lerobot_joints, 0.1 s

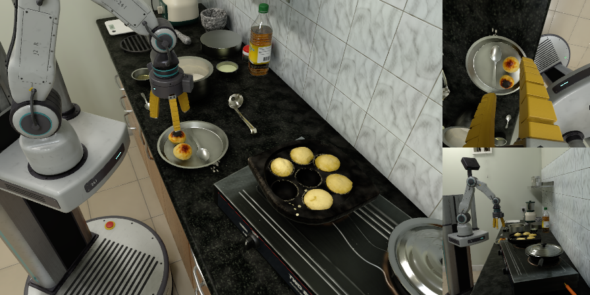R joints -40 14 125 40 59, 304 206 156, 1 1 -100, -33 -94 -1, 78. Torso joints 482. Camera 707 -460 758, -26 68 -68, 93 36 1
{"j1.pos": -39.9, "j2.pos": 14.4, "j3.pos": 124.8, "j4.pos": 40.1, "j5.pos": 59.3, "grip.pos": 77, "t1.pos": 481.7}

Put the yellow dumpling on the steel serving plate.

{"j1.pos": -40.0, "j2.pos": 11.9, "j3.pos": 124.7, "j4.pos": 43.1, "j5.pos": 59.3, "grip.pos": 77, "t1.pos": 481.6}
